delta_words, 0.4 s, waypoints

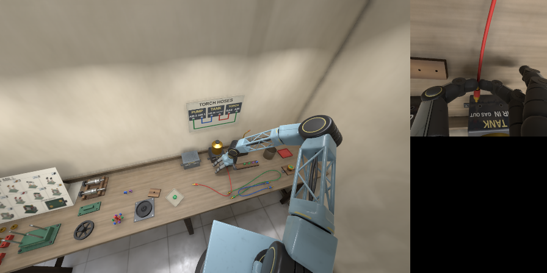R 175 985 633, -10 99 12, -96 -7 -26, 0, tips 0 -13 159, 30 95 176, 0 9 162, -30 95 176. Base. Head 15 45. Camera 1828, 0 71 71, 100 0 0

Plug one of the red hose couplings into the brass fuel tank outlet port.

R left 11 down 3 away 12t500507496i500500500m500488493r500500500 B500500500
